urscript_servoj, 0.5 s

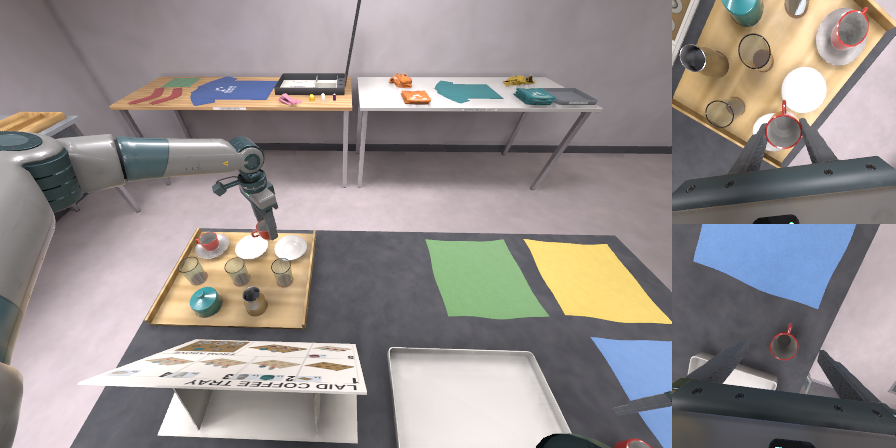R joints 73 130 -112 136 -109 58 -88, 121 -581 83, 0 0 -100, -99 -13 0, 128. L joints 93 30 -109 86 -86 72 3, 679 174 118, 0 0 -100, 78 62 0, 57. Torso joints 805. Base. Camera 144 -15 682, 70 -3 -72, -5 -100 -1
servoj([1.2820, 2.2627, -1.9473, 2.3720, -1.9051, 1.0189, -1.5322]) # right
rq_move(0) # right
servoj([1.6226, 0.5272, -1.9069, 1.4998, -1.5004, 1.2515, 0.0548]) # left
rq_move(141) # left
set_torso([0.805])
set_base([0.000, 0.000, 0.0000])

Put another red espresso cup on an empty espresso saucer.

servoj([1.6028, 0.6118, -1.8991, 1.4656, -1.5108, 1.2577, -0.4544]) # left
rq_move(151) # left
set_base([0.000, 0.000, 0.0001])
